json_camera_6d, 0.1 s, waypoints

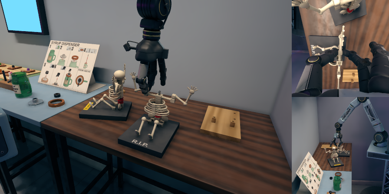R 4 -38 664, -8 89 44, 44 -37 82, 8, tips 0 -17 175, 30 95 176, 0 14 177, -30 94 176. Camera 380, 3 -92 -38
{"arm": {"position": [0.004, -0.038, 0.664], "rotation": [-0.896, -0.256, 0.363, 0.438, -0.368, 0.820], "gripper": 0.008, "thumb": [0.000, -0.017, 0.175], "index": [0.030, 0.095, 0.176], "middle": [0.000, 0.014, 0.177], "ring": [-0.030, 0.094, 0.176]}}

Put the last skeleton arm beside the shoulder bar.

{"arm": {"position": [0.004, -0.035, 0.666], "rotation": [-0.896, -0.255, 0.363, 0.437, -0.361, 0.824], "gripper": 0.000, "thumb": [0.000, 0.003, 0.165], "index": [0.030, 0.095, 0.176], "middle": [0.000, -0.017, 0.160], "ring": [-0.030, 0.094, 0.176]}}
